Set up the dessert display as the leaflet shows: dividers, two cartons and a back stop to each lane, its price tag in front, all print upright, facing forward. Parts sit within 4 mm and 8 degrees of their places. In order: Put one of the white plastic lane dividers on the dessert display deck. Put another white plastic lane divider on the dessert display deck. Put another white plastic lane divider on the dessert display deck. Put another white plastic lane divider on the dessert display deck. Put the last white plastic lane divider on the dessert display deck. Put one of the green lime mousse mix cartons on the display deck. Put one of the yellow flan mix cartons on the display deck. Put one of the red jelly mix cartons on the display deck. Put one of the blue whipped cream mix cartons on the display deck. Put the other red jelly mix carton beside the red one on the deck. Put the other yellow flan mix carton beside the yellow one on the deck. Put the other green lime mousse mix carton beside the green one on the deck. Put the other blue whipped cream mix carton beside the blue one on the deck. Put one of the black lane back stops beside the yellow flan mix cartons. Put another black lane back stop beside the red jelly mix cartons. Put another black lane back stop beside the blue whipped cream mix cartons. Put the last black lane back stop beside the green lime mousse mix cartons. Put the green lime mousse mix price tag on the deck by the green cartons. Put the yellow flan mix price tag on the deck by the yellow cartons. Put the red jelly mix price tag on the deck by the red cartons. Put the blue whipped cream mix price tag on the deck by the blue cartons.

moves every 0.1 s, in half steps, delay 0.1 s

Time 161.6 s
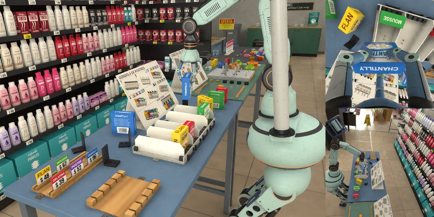C521 R531585567498600502428500430042t500472646i523512645m471517648e607482542

R513484374497520501500
R514496383497518501500
R512512397497516501500t500503499i493502499m513491495
R507540428496510500500
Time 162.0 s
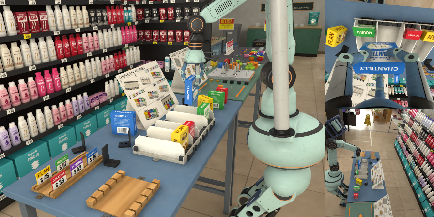C521 R534583541497600503419499441042t500472646i523512645m471517648e613482541

R504564457496506500500
R501566481
R500552494
R500530500
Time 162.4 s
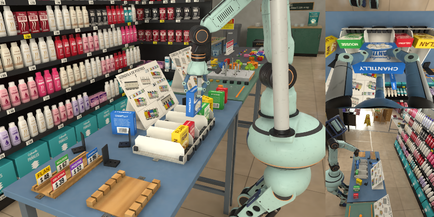C521 R535595533497600502417499445042t500472646i523512646m471516647e606483541

R500510500t500505498i494498497m514493495
hold
hold
R504510500501500496500
